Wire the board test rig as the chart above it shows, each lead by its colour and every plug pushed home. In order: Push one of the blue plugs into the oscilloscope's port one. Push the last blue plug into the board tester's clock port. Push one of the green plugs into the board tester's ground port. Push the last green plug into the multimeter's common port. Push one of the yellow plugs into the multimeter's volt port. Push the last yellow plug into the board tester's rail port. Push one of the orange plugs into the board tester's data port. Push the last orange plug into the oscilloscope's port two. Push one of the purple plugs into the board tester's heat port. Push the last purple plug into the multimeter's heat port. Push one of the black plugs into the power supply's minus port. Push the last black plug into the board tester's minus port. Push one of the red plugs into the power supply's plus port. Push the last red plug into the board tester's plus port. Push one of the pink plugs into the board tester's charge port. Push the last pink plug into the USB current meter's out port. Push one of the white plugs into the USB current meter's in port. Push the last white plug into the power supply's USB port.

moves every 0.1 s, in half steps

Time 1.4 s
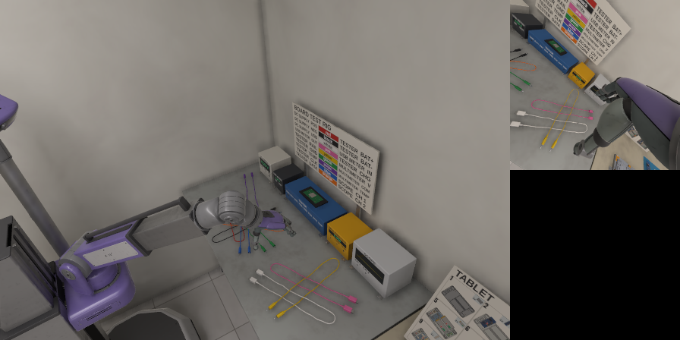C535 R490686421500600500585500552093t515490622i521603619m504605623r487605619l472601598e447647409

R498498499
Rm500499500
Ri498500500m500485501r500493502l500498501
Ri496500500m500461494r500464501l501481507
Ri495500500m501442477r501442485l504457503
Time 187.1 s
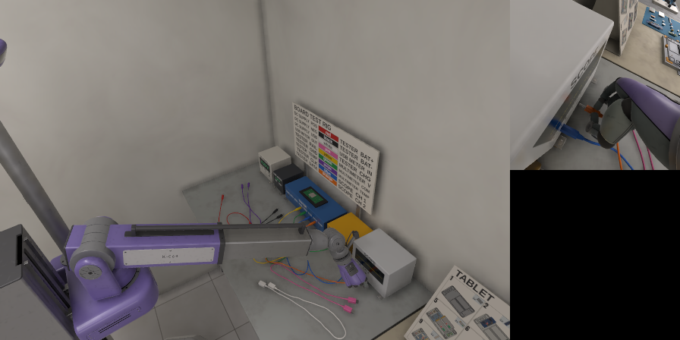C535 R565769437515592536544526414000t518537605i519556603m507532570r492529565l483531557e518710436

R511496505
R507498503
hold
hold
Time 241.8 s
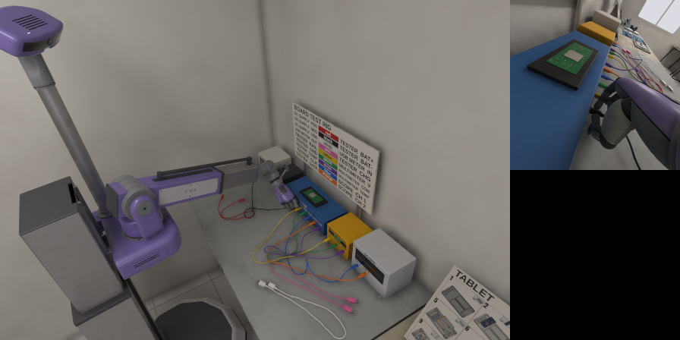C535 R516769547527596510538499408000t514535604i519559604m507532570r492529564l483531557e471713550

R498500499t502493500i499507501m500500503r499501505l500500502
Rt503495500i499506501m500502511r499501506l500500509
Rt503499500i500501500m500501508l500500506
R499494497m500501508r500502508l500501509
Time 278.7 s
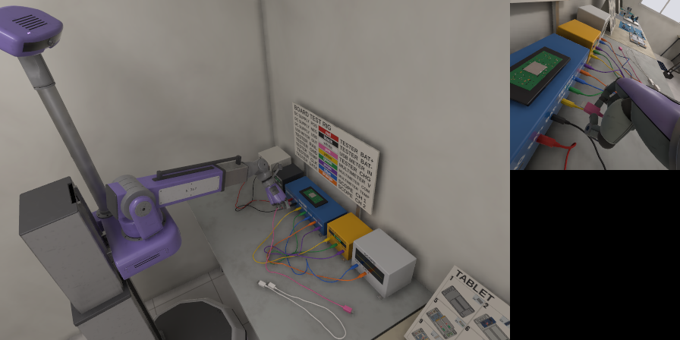C535 R504758539524595518538508408000t518534604i519560604m507533570r492529564l483531557e462701535

R446500627505484503500
R462512612504486502500
R484534585504490502500
R505550554
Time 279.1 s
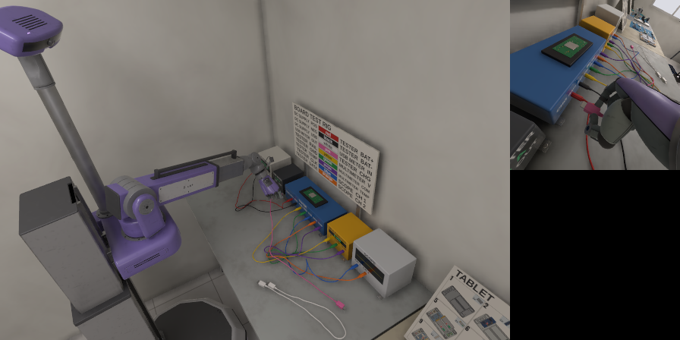C535 R498762559521595521545510411000t518534604i519560604m507533570r492529564l483531557e456704552

R516550527
R515536511
R508518502
Rt503517488i503485491r500500498l501500500
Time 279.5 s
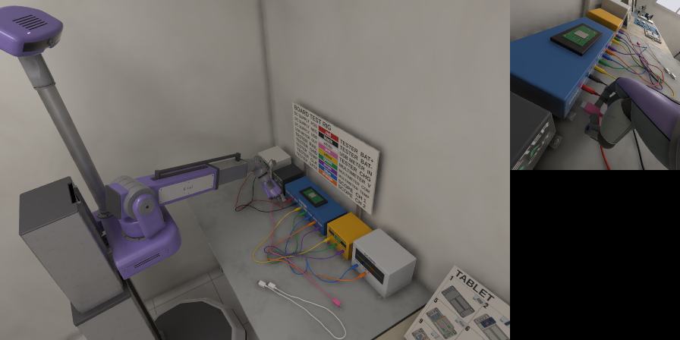C535 R501769561521595522545511411000t518534604i519560604m507533570r492529564l483531557e459710555

Rt503512492i502490495m500499499l501500499
Rt502510493i501492496
hold
Rl500500501
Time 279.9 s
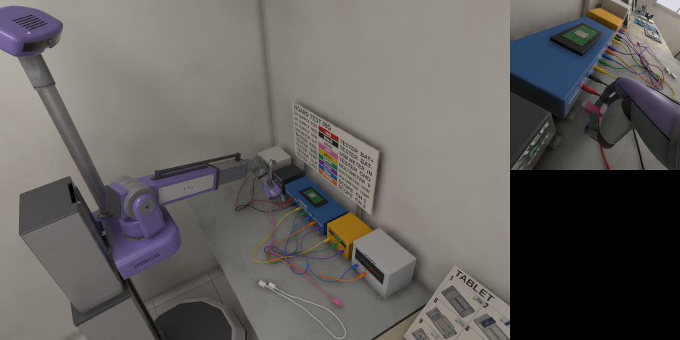C535 R501769561521595522545511411000t519534604i518561605m507532569r492529563l483531555e459710555

hold
R500498496
hold
hold
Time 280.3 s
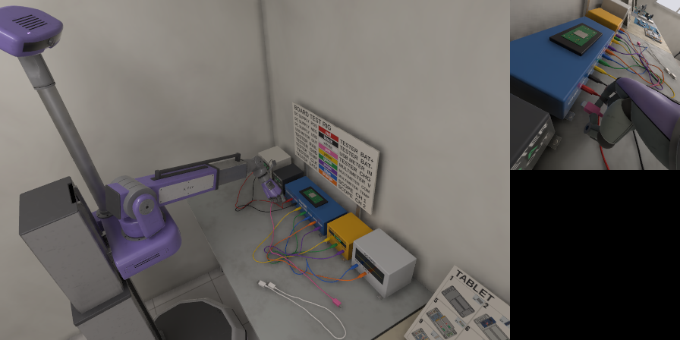C535 R501769561521595522545511411000t518534604i518561605m507532569r492529563l483531556e459710555

hold
R507500503502492496500
R514500509503486495500
R517500510503488495500
R518498509
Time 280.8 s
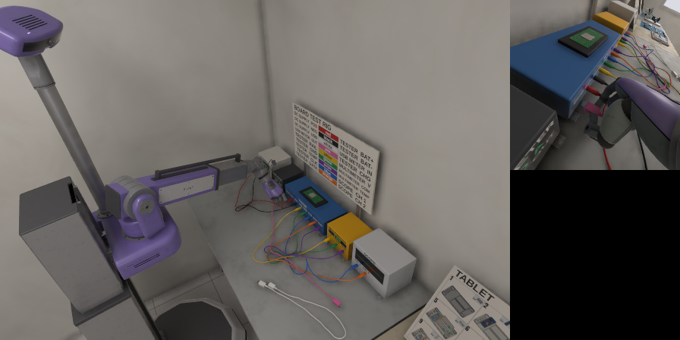C535 R503769563522594525551511414000t518534604i518561605m507532569r492529563l483531556e459711554

R514498507
R512498503
R506498501
Rt502511493i503488493m500501501l501500501
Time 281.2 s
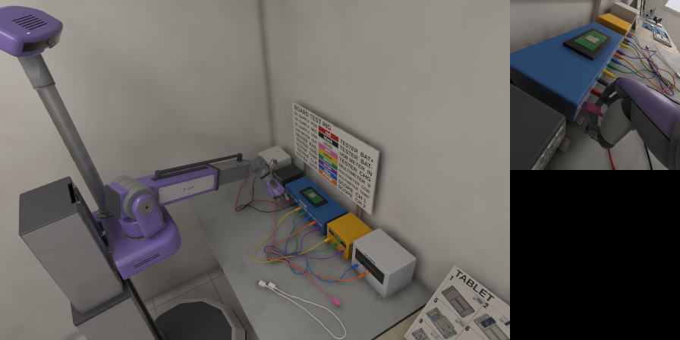C535 R505769564522594525551511415000t518534604i518561605m507532569r492529563l483531556e461711555

R502498501t502513492i503486492
Rt502515491i503484491
Rt502517489i501482489
Rt503519488i502481487
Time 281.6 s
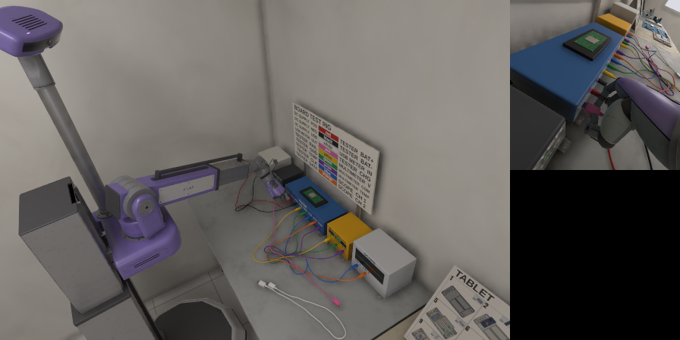C535 R505769563522594525551511415000t518535604i519561604m507533570r492529563l483531556e461711555

R502500501t503520487
R504500500
R508498502t504520486i504481487
R508498502
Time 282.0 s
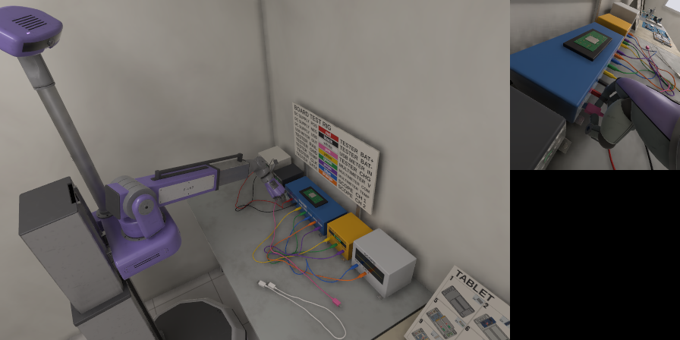C535 R505769563522594525551511415000t517535604i519560604m507533570r492529563l483531556e461711555

R507500503
hold
hold
R505500503
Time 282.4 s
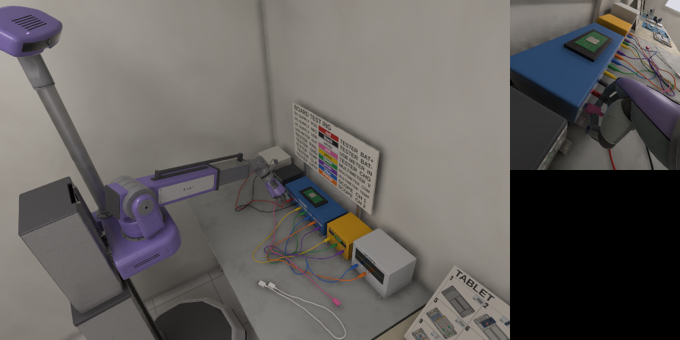C535 R506769564522594525551511415000t517535604i519561604m507533570r492529563l483531556e462711555

hold
hold
hold
hold
R505500503500500500500
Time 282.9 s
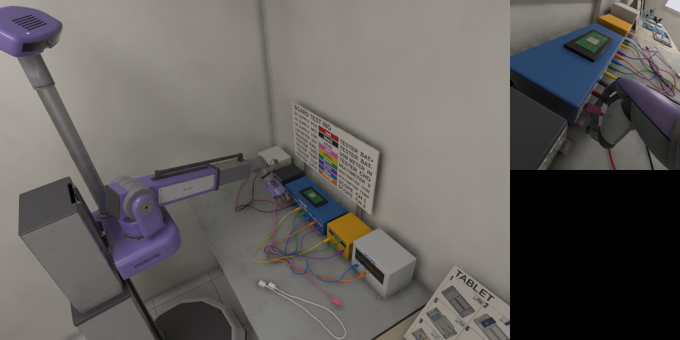C535 R506768564523594525551511415000t517535604i519561604m507533570r492529563l483531556e462711555

R507500503500502500500
R509500504500506500500
R511502505500506500500
R513502506500506500500
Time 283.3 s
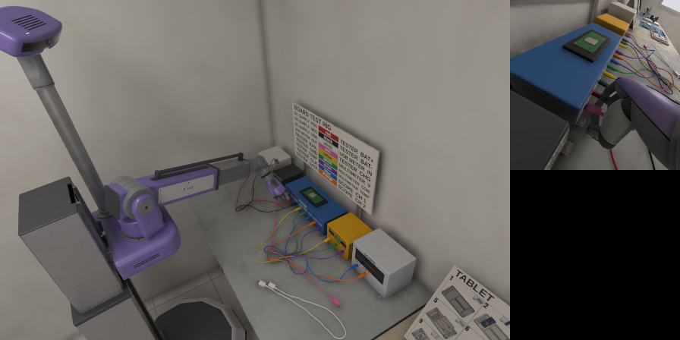C535 R506768564524594524548510413000t516535603i519561604m507533570r492529563l483531556e462711556

R513502506500506500500
R514502509499508502500
R515502510499508502500t505519488i505480486
R514502509499506502500
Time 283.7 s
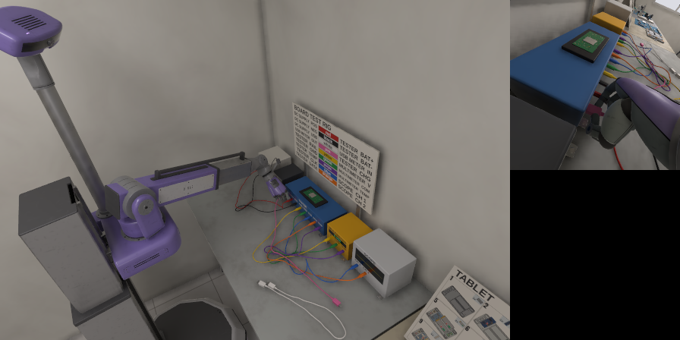C535 R507768564525594523543510410000t515535603i519561604m507533570r492529563l483531556e464711559

R511500505
hold
R511500505500500500500
hold
Rt505518489i504481487l500500501
R510500503t502509495i502490494r499500500
R506502501t501500500i500501500r501500500l501500500
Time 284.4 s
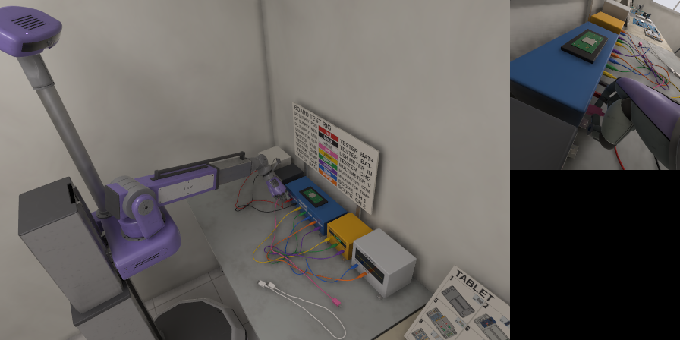C535 R507768565525594523542510410000t514535604i518561604m507533570r492529564l482531556e464711559

R503502499t500499500r501500500l501500500
R499500497r500500499
R497500496t501499500i500500499
Rt501498500i500501500r499500500
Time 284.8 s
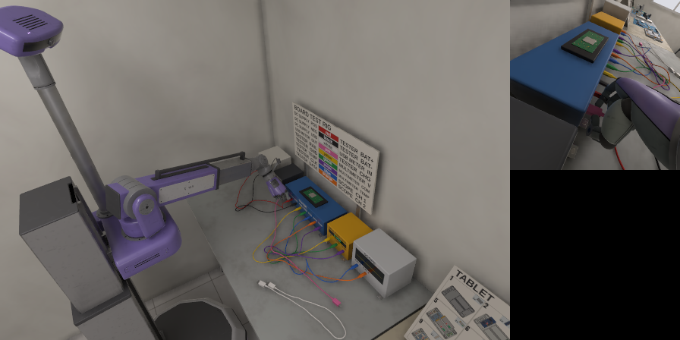C535 R507769564525594522543510410000t515534604i518563604m507533570r493529563l483531556e464711559

Rt500496499i499503500
Rt500495500i499503501
Rt500497500m500500501l500500501
R499492497t501499500m500500503r500500503l500501504
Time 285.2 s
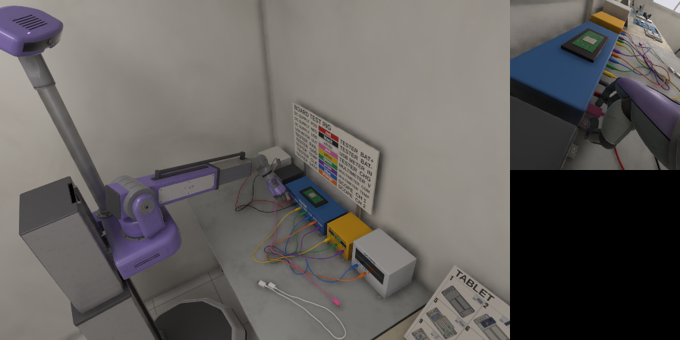C535 R507769564525594522543510410005t515529604i518566605m507533570r492529564l483531556e464712559

R495472496m500501506
R493452488500502500500m500501508r499501505l500501504
R497444465500508500500t501500500m500500507r499501505l500500507
R503450437500516500500t501500500m500501506r499501506l500500505
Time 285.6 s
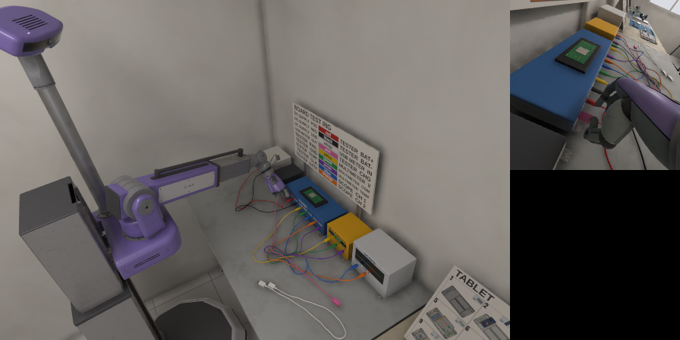C535 R506761560526594522540510409006t516529604i518567605m507533579r492530571l482531563e463705557

R516468406498524499500m500501505r500502505l500500504
R523486382497532501500t501500500m500501505r500501503l500500505
R529498370497536501500m500501503r500501503l500500505
R530500368496536500500m499501503
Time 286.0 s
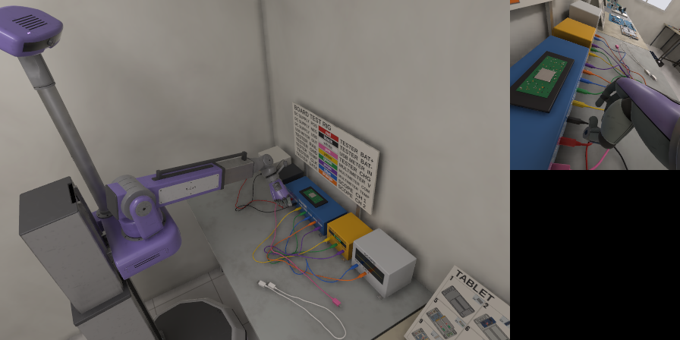C535 R511758538529594515520509402006t517529604i518567605m507534584r492531576l482531568e468702543

R530500368496536500500r500500502l500501502
R530498368496538500500m500501502r500500502l500501502
R530498368496538500500m500502502
R530498368496538500500
